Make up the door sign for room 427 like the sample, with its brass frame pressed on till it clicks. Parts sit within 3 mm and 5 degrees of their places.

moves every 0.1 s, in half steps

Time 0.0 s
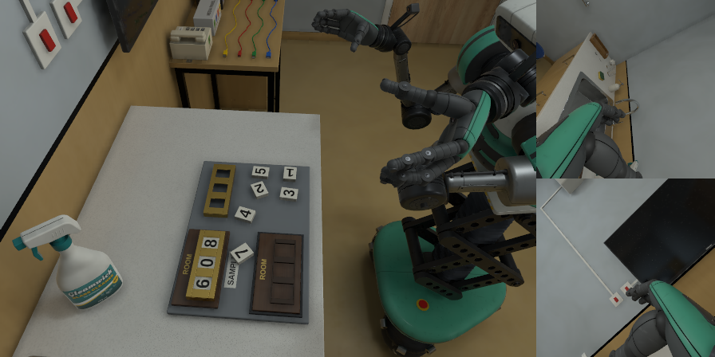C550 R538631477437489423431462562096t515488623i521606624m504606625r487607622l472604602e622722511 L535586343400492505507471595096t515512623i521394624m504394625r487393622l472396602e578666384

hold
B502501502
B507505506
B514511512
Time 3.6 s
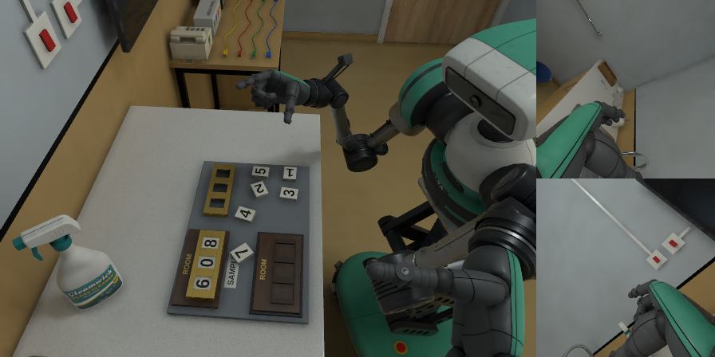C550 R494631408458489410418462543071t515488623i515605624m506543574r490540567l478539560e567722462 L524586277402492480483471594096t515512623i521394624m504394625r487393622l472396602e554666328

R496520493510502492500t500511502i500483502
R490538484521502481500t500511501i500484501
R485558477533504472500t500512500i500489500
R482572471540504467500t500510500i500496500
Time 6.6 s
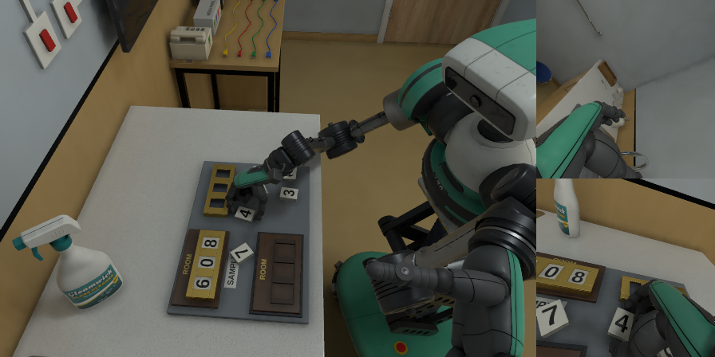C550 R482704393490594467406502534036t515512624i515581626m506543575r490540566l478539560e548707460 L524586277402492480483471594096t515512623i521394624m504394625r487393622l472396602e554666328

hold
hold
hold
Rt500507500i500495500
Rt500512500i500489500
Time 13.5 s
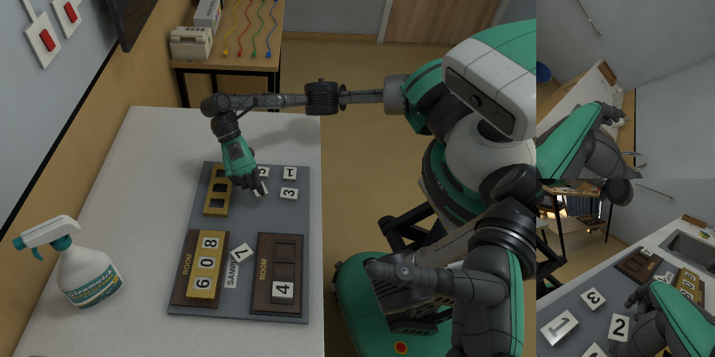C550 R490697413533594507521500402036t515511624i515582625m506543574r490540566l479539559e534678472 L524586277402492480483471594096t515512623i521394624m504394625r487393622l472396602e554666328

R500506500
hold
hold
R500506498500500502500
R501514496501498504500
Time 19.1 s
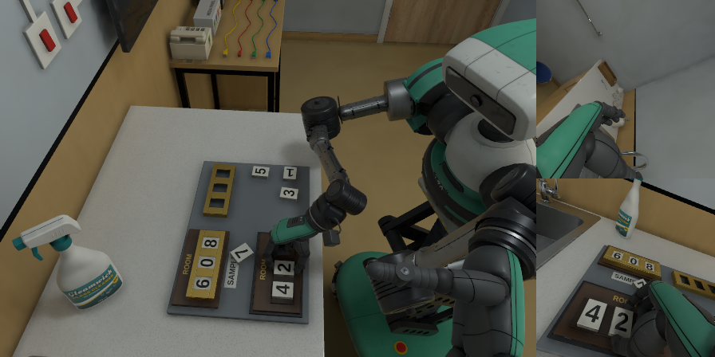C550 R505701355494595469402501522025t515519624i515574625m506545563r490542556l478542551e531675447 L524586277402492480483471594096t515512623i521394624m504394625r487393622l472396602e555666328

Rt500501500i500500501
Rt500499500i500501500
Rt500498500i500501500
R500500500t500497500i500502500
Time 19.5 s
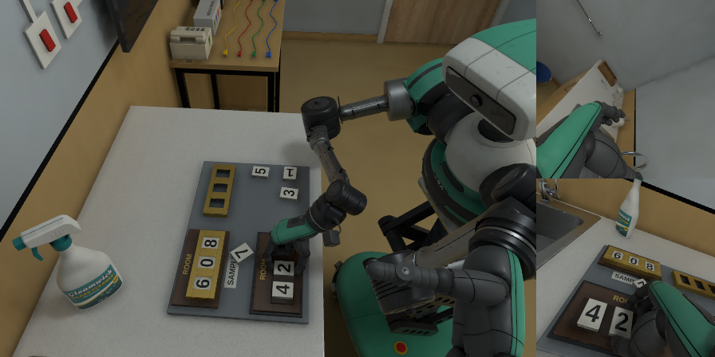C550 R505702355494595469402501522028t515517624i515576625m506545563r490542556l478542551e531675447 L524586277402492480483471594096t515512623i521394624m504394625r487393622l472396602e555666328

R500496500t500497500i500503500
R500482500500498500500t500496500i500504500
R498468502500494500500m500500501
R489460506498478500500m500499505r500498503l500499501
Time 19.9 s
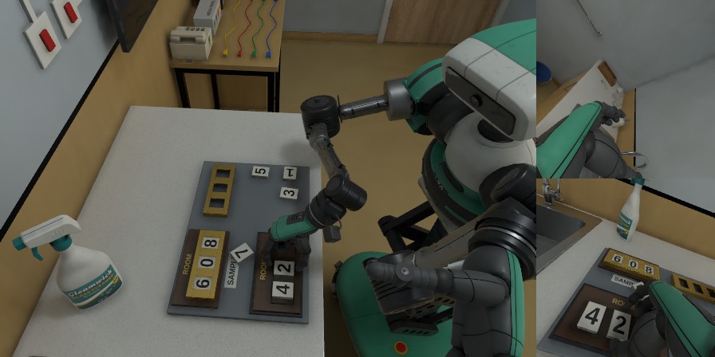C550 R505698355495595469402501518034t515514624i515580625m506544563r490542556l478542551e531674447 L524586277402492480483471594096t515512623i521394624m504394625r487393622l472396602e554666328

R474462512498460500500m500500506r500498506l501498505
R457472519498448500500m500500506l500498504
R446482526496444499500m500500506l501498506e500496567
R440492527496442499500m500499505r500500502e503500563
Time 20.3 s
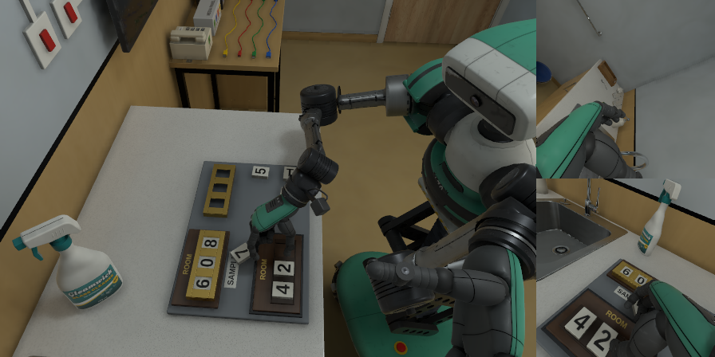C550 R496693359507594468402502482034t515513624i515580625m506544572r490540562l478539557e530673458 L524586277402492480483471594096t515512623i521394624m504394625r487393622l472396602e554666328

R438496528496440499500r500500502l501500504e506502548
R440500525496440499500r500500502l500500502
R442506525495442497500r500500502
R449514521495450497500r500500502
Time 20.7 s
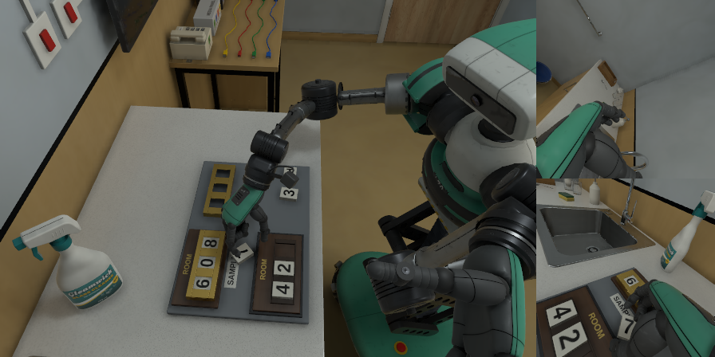C550 R485693364522593471417503444034t515513624i515580625m506543574r490540565l478539559e531673464 L524586277402492480483471594096t515512623i521394624m504394625r487393622l472396602e555666328

R460518515496458499500r500500502
R475522509498470500500
R491522504500480500500
R498514500500490500500
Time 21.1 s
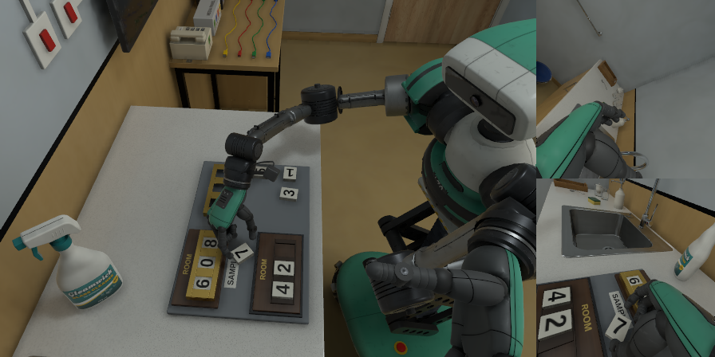C550 R481697366528593475429502430034t515513624i515580625m506543574r490540566l478539559e531675462 L524586277402492480483471594096t515512623i521394624m504394625r487393622l472396602e555666328

hold
hold
hold
R502508500500500502500
R502516500
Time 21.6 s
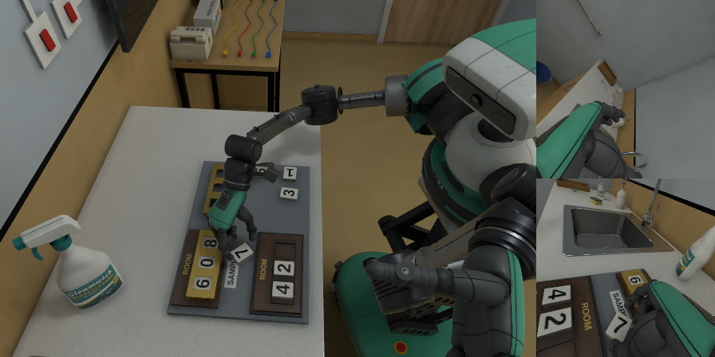C550 R481699366528593475430502429034t515513624i515580625m506543574r490540566l478539559e531676462 L524586277402492480483471594096t515512623i521394624m504394625r487393622l472396602e555666328

R500522500
R500522500
R500522500
R500518500
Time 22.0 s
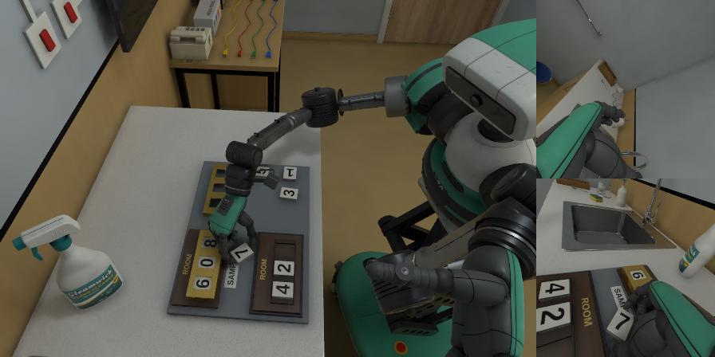C550 R481703366527593475430502429034t515513624i515580625m506543574r490540566l478539559e532678462 L524586277402492480483471594096t515512623i521394624m504394625r487393622l472396602e555666328

R500510500
hold
hold
Rt500503500i500497500
Rt500509500i500492500
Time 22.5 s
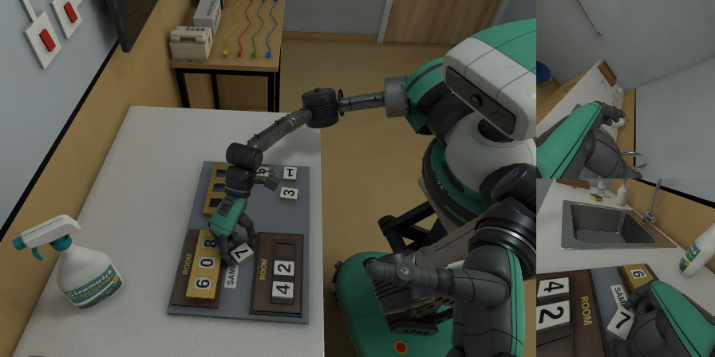C550 R481704366527593475430501429032t515514624i515579625m506543574r490540566l478539559e532678462 L524586277402492480483471594096t515512623i521394624m504394625r487393622l472396602e555666328

Rt500503500i500498500
Rt500507499i500494499m500500499r500500498l501500499
Rt501510499i501490499m500500497r500500497l501500497
Rt501511499i501489499
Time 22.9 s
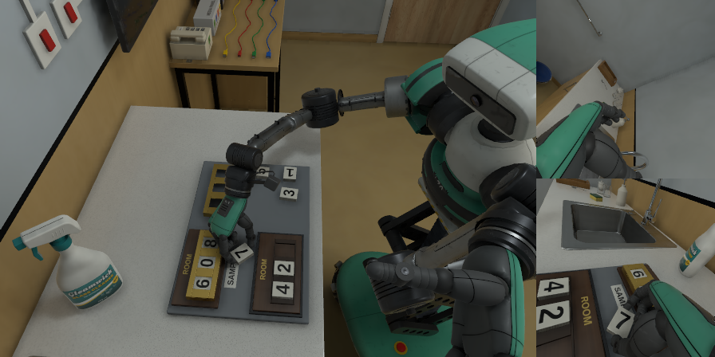C550 R481704366527593475430502429025t515519624i515575625m506543572r490540565l479539558e532678462 L524586277402492480483471594096t515512623i521394624m504394625r487393622l472396602e555666328

R500496500t501511499i501489499m500500497r500500497l501500497
R500484500t501512498i501488498m500500497r500500497l501501497
R502470500500502500500m500500497
R508462500500512500500t500508499i500492499m500500497r500500497l500500498
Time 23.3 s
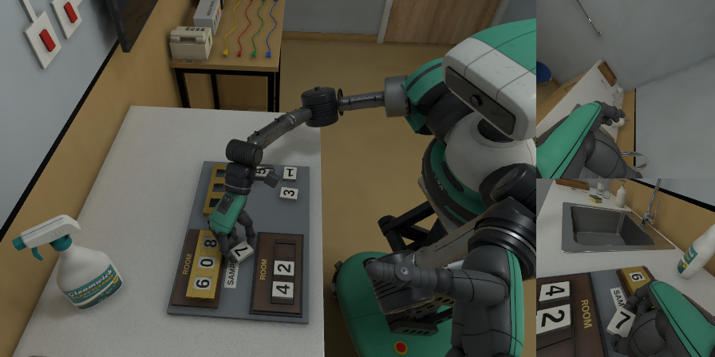C550 R481701366527593475429502429024t515520624i515574626m507543568r490540561l479540554e532677462 L524586277402492480483471594096t515512623i521394624m504394625r487393622l472396602e555666328

R515460503500524500500t500505499i500495499m500500497l500501498
R528466504500532500500m500501498r500501498e500482529
R540472504500534500500t500506499i501493499l500501500
R550482506500536500500t500508499i501492499m500501499r500502499l500501500
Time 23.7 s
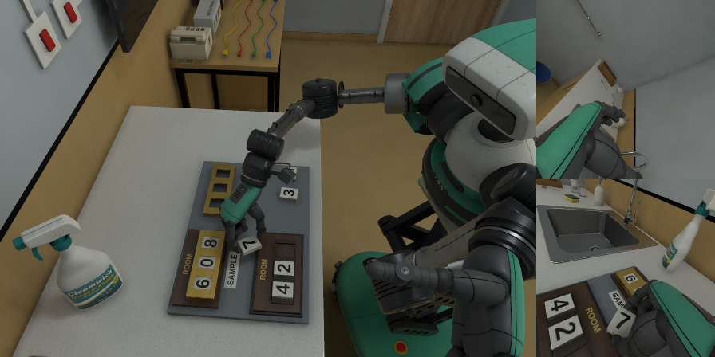C550 R485695366521593470417501444025t515519624i515575625m506544566r490541559l479541553e532674467 L524586277402492480483471594096t515512623i521394624m504394625r487393622l472396602e555666328

R554490505500536500500t500509499i501491499m500501499l500501499
R554496505500536500500t501510499i502490499m500501498r499501498
R554500505500536498500t501511498i501488498r499501498
R552502505500536498500t501512498i501488498l500500499
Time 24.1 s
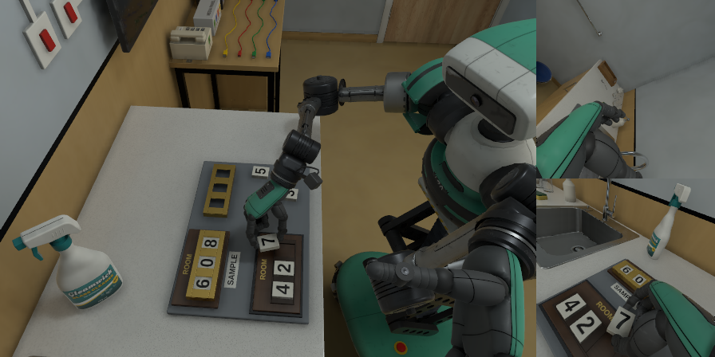C550 R497693367512593465404501470025t515520624i515574626m506545564r490542557l479542552e533675471 L524586277402492480483471594096t515512623i521394624m504394625r487393622l472396602e555666328

R550504504502534500500m500500499r500501499
R544508503502530500500
R535512503500526500500e496500491
R523518501500518498500t501510498i501490498
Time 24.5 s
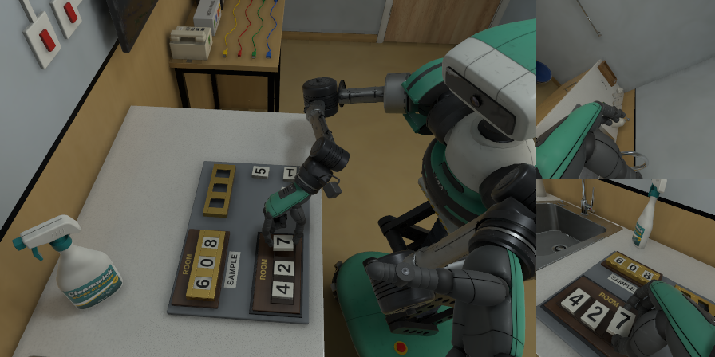C550 R505696367504593463400501491025t515520624i515574626m507545563r490543556l478542551e533675470 L524586277402492480483471594096t515512623i521394624m504394625r487393622l472396602e554666328

R510522500t501506499i501493499
R502516500t501505499i501495499m500499502r500500501l500500501
Rr500499502l500499502
Rm500499503
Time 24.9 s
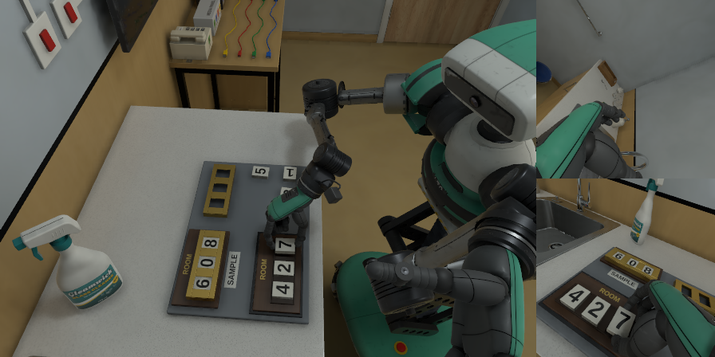C550 R506698367504593464400501492025t515519624i515575625m507544565r490542558l478541553e533677470 L524586277402492480483471594096t515512623i521394624m504394625r487393622l472396602e554666328

Rt501507499i501493499
R502500500500502502500t501508499i501491499m500501500l501500500
R502502498503504503500t501510499i501490499m500501498r500501499l501501499
R502504498503506503500t501511498i501489498r500501498
R502508498t501512498i501488498m500500498l500501499
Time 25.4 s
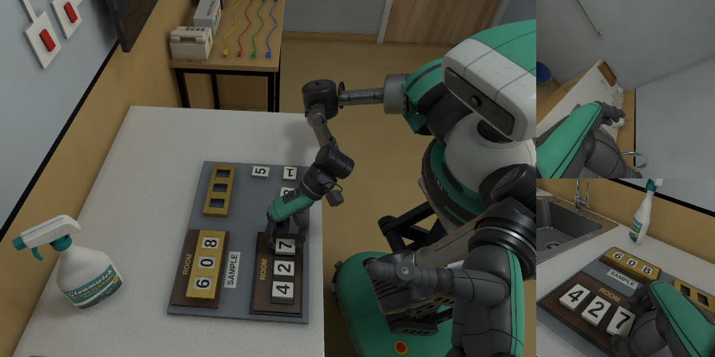C550 R506699367502594465400500495025t515520624i515574626m507545564r490543557l479541552e533676468 L524586277402492480483471594096t515512623i521394624m504394625r487393622l472396602e554666328

R502512500500502502500t500508499i500492499
R500514500t500505499i500495499m500500501
R500512500r500500501l500499501
Rm500499502r500499502
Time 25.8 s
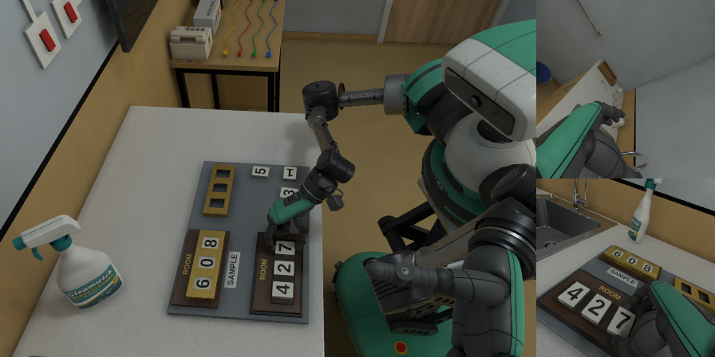C550 R506701367501594465400499496026t515519624i515575625m506545564r490543557l478542552e533678468 L524586277402492480483471594096t515512623i521394624m504394625r487393622l472396602e554666328

Ri501494499m500499502l501499502
Rt500507499i501493499l501500501
R500502500t501508499i501491499m500500499r500500499
Rt501507499i501493499l500500499
Rt500502500i500498500m500500499r500500499
R500504500t500499500i500501500m500500501r500500501l500499500
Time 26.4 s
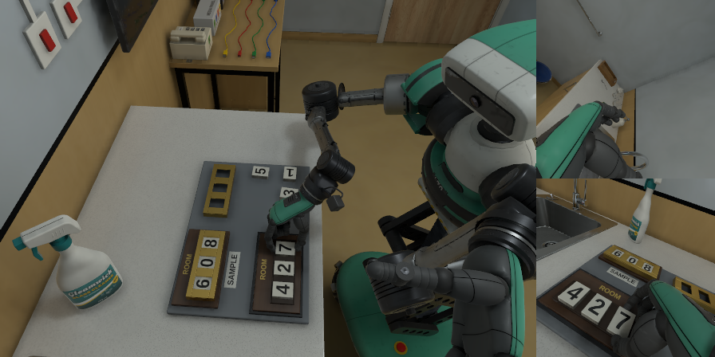C550 R506701367500594465400499496025t515519624i515575625m507544565r490542558l478541552e533678468 L524586277402492480483471594096t515512623i521394624m504394625r487393622l472396602e554666328

R500502500t500498500i500502500r500500501l500500501
Rt500498500i500502500
R500500500t500498500i500503500
R500496500t500494500i500506500m500500501r500500501l500500501
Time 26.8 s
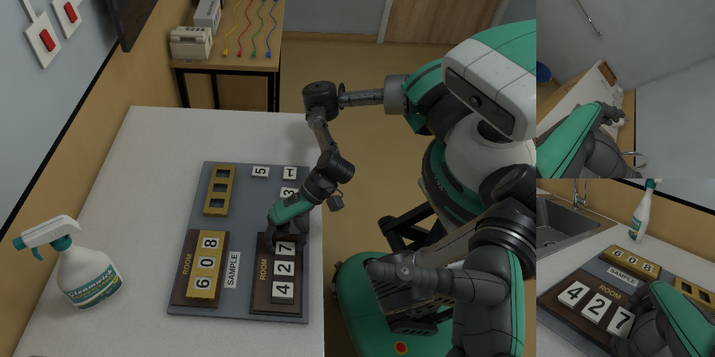C550 R506702367501594465400499496029t515517624i515577625m507544566r490542559l478541553e533678468 L524586277402492480483471594096t515512623i521394624m504394625r487393622l472396602e554666328

R500480500t500487500i500513500m500499505r500500502l500500502
R497464505t500487500m500500506
R480456523500502500500t500492500i500507500m500500506r500500502
R461456545500504500500r500500502l500500502
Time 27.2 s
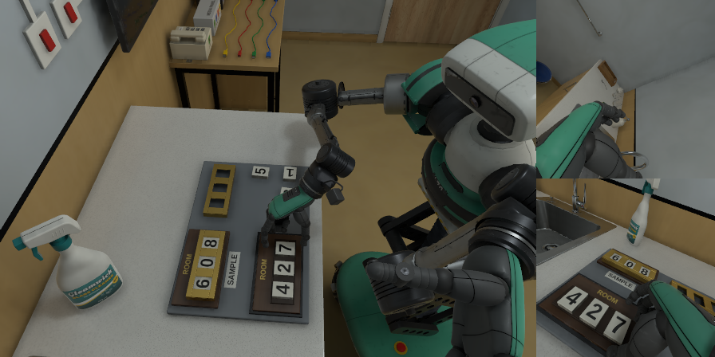C550 R505697368501594465400499496047t515505624i515589625m507543571r490542561l478541555e533676469 L524586277402492480483471594096t515512623i521394624m504394625r487393622l472396602e554666328

R442470566500506498500m500500502e511480551
R432488576500506498500r500500502e517486560
R426496583500506498500r500500502l500500502e521490561
R426500583500506498500m500500501e522496557
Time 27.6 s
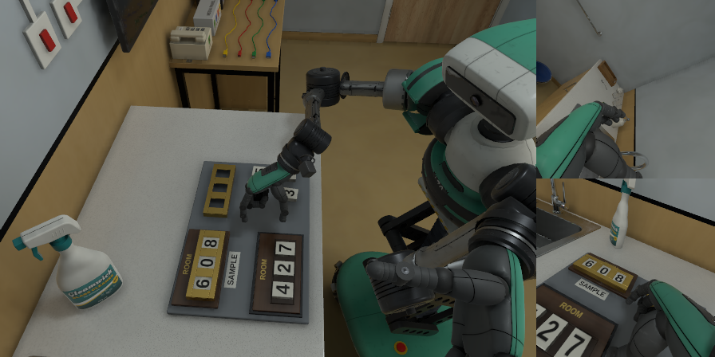C550 R493692381500594465400500500049t515503624i515590625m506544574r490542563l478541557e536673480 L524586278402492480483471594096t515512623i521394624m504394625r487393622l472396602e555666328

R426500583500506500500r500500502e521494551
R428500583500508500500r500499502l501499502
R427498581500508500500
R429500579500506498500l501499501
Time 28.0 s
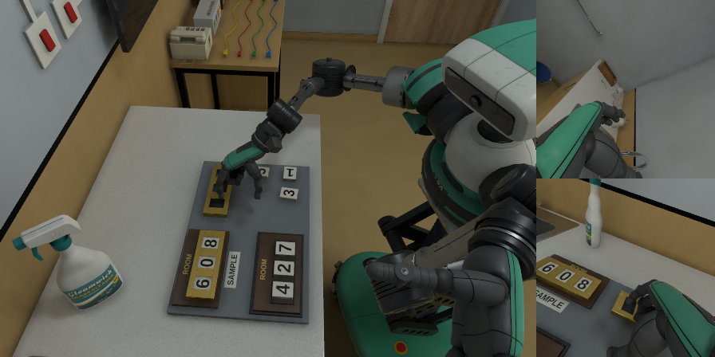C550 R477692400499593464400501505049t515503624i515590625m506544574r490541566l478540560e540672489 L524586277402492480483471594096t515512623i521394624m504394625r487393622l472396602e554666328

R437506571500504498500
R447512560500504500500
R467520538500504500500
R482524520
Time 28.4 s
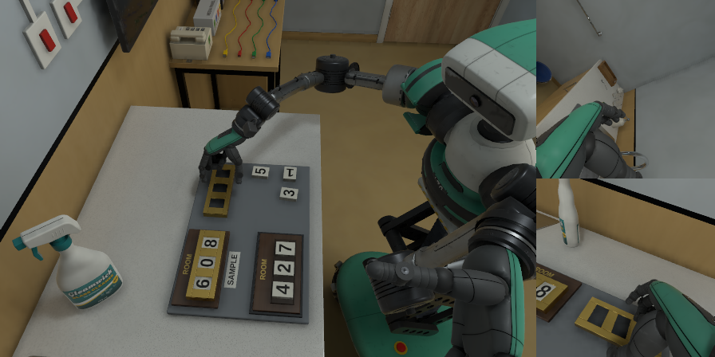C550 R466695413499593464400502508049t515503624i515590625m506544574r490541566l479539560e542672493 L524586278402492480483471594096t515512623i521394624m504394625r487393622l472396602e554666328

R495516505
hold
R502500500
hold
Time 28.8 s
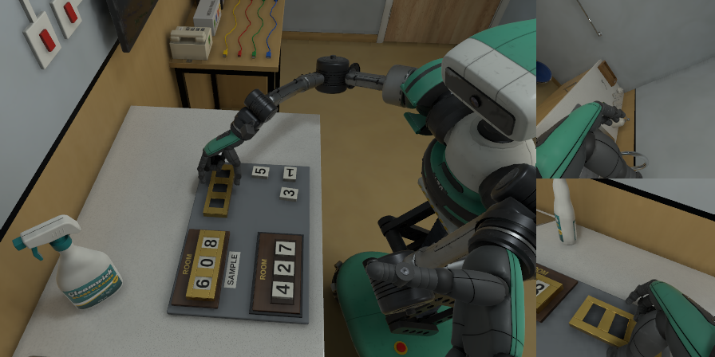C550 R465697414499593464400502508049t515503624i515590625m506544574r490541566l479539560e543673493 L524586277402492480483471594096t515512623i521394624m504394625r487393622l472396602e554666328

R500502500
R500508498500502502500
R500518498
R500524498
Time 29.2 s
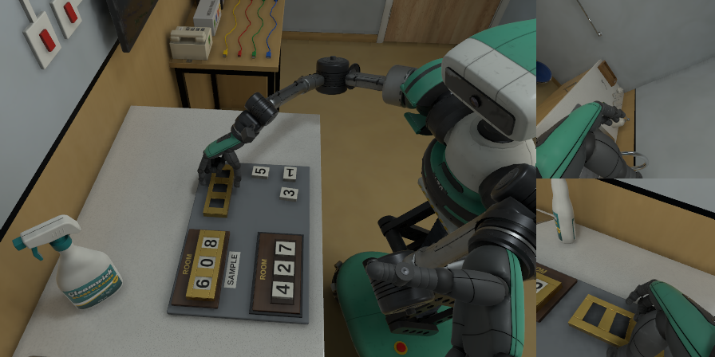C550 R465699413498593465400501509049t515503624i515590625m506544574r490541566l479539560e543674493 L524586277402492480483471594096t515512623i521394624m504394625r487393622l472396602e554666328

R500524500
R500522500e503500503
R500518500
R500508500
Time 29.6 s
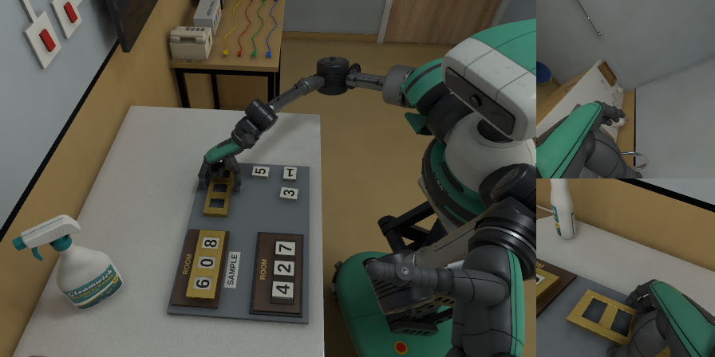C550 R465704413498593465400501509049t515503624i515590625m506544574r490541566l479539560e544674494 L524586277402492480483471594096t515512623i521394624m504394625r487393622l472396602e554666328

hold
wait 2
Rt500507500i500494500
Rt500512500i500489500
Rt500502500i500499500
